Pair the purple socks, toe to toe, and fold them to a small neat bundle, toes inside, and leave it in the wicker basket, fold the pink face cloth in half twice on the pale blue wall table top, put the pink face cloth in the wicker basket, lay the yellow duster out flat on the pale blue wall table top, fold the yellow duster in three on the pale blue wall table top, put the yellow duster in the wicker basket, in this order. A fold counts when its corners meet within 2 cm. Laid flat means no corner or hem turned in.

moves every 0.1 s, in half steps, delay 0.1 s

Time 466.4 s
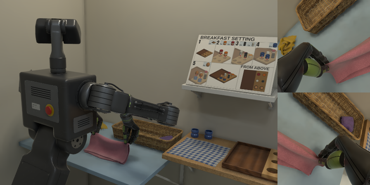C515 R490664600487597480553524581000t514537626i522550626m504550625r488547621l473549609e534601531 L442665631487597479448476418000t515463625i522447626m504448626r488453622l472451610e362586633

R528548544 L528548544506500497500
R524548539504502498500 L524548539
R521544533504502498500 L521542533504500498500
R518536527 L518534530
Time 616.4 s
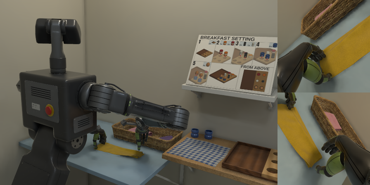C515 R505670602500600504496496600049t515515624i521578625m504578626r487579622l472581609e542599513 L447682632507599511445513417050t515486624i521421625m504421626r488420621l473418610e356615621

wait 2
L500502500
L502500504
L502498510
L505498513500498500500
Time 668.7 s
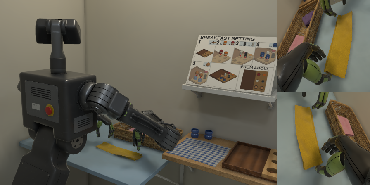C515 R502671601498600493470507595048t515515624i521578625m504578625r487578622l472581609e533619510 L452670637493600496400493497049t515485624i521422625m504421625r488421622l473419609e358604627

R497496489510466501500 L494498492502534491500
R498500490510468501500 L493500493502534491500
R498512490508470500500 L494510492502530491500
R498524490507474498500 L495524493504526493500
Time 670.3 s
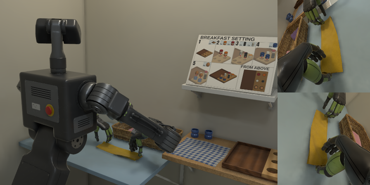C515 R501679599499600502439498579048t515515624i521578625m504578625r487578622l472581609e533620508 L448677638502600499405502532049t515485624i521422625m504421625r488421622l473419609e357608625

L470492533
L474494528
L481494518
L492496509
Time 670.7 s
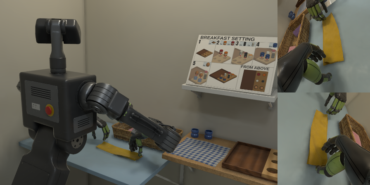C515 R501679599499600502439498579048t515515624i521578625m504578625r487578622l472581609e533620508 L443677643502600499405502532049t515485624i521422625m504421625r488421622l473419609e355607625

L499496501
L500498497
hold
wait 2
R500500500 L509502487e507496504
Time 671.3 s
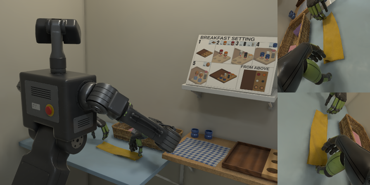C515 R501679599499600502439498579048t515515624i521578625m504578625r487578622l472581609e533620508 L443677644502600499405502532049t515485624i521422625m504421625r488421622l473419609e354607625

R501502499 L522506476
R503502500 L528506469
R503504500 L531510466
R503508500 L521512474
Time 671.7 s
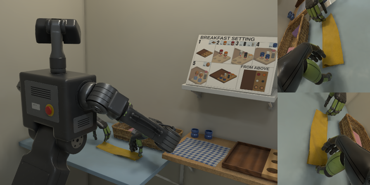C515 R501679599499600502439498579048t515515624i521578625m504578625r487578622l472581609e532620508 L447678640502600499405502532049t515485624i521422625m504421625r488421622l473419609e356607625

R501512499 L513514482
L505508491
hold
hold
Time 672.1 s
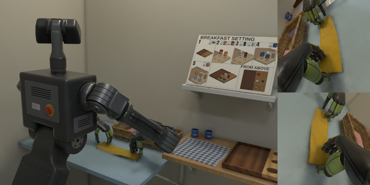C515 R502681599499600502439498579048t515515624i521578625m504578625r487578622l472581609e532620508 L450681636502600499405502532049t515485624i521422625m504421625r488421622l473419609e359609625

R500500497
R500504497 L499502499503498500500
R499508499 L499506499
R499508499 L499506499
R500508500501502501500 L499506499
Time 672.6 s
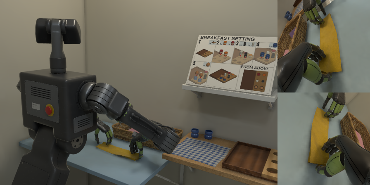C515 R502682599499600502439498579048t515515624i521578625m504578625r487578622l472581609e531621508 L450682636502600500405502531049t515485624i521422625m504421625r488421622l473419609e358609625

R500506500 L500506497
R499504499500500500500 L500504497
R499504499 L499504499
R500504497 L500504500
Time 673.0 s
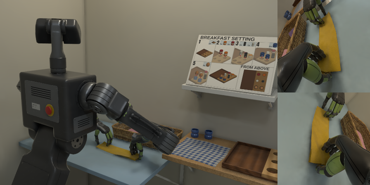C515 R502684599498600502440497580048t515515624i521578625m504578625r487578622l472581609e531622508 L450683636502600500405502531049t515485624i521422625m504421625r488421622l473419609e359610624

R500504497 L501504499
R500506497 L500504497
L499506499
Lm500500501
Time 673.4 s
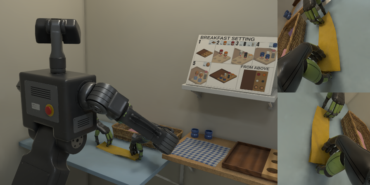C515 R502685599498600502439497580048t515515624i521578625m504578625r487578622l472581609e531622508 L450684636502600500405502531049t515485624i521422625m504422625r488421622l473419609e359611624

Lt500499500
Li500500501
Rt499500501m500500501
hold
Rt499505500i500495500m500495500r500495500l500496500 Lt500494500i500505500m500505500r500505500l500505500
R499506499m500495500 L500506497i500506500
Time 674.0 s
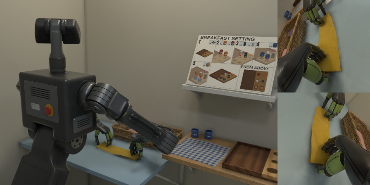C515 R502685599499600502440498580048t515515625i521578625m504578626r487578622l472580609e530622509 L450684636503600500405503531048t515485624i521423626m504422625r488421622l473419609e359611624

R497506500t500506500m500494500r500495500l500496500 L501506496i500506500m500505500r500505500l500505500
R496504502i500496501m500495500r500495500l500496500 L501506496t500496500i500507500m500505500r500506500l500505500
R496504502t500505500i500496501m500495500r500495500l500496500 L500506497t500496500i500507499m500505500r500506500l500505500
R496506502t500506500i500495500m500494500r500495500l500495500 L500506497t500496500i500507499m500505500r500506500l500505500
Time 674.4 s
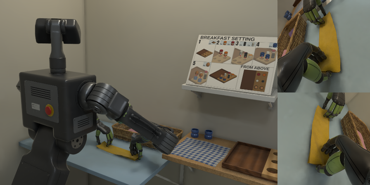C515 R501685600499600502439498580039t515518625i521572626m504572626r487571622l472575609e530622509 L451684636503600500405503531036t515480624i521429626m504429625r488429622l473426609e360611624

R496504502t500507500i500493500m500494500r500495500l500495500 L500506497t500496500i500506500m500505500r500506500l500505500
R496504502i500493500m500494500r500495500l500495500 L501506496t500495500m500505500r500506500l500505500
R496504502t500507500i500494500m500494500r500495500l501494500 L501506496t500495500i500505500m500505500r500506500l500505500
R497506500t500508499i500493499m500494499r500495500l501494500 L500506497t500495500i500506500m500505500r500506500l500505500
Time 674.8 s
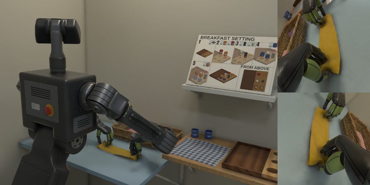C515 R500684601498600502439497580027t515523625i521564626m504565626r487564622l472568609e530622510 L453684636503600500405503531026t515475624i521435626m504434625r488437622l473433609e361611624

R497506500t500508499i500492499m500494499r500495500l500494500 L500506497t500495500i500506500m500505500r500506500l500505500
R494504500t500508499m500494499r500495500l500495500 L500506497t500495500i500506500m500505500r500506500l500505500
R494504500t500506500i500494500m500495500r500495500l500495500 L500506497t500495500i500507499m500505500r500506500l500505500
R497504500t500505500i500494500m500496500r500495500l500494500 L500506497t500495500i500507499m500505500r500506500l500505500
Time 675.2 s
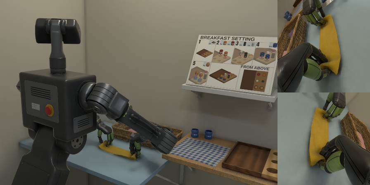C515 R500685602498600502439497580014t515530624i521559626m504559625r487559622l472561609e529623511 L454684635503600500405503531016t515470625i521440626m504439625r488444622l472439609e362611624

R497506500t500505500i500494500m500496500r500495500l500494500 L500506497t500495500i500507500m500505500r500506499l500505500
R497506500t500506499i500493499m500495500r500494500l500494500 L500506497t500494500i500507500m500505500r500506499l500505500
R497506500t500507500i500493499m500495500r500494500l500494500 Lt500494500i500508499m500506500r500505500l500505500
Rt501507499i500493498m500495500r500494500l500494500 L497508497t500493500i500508498m500506500l500505500
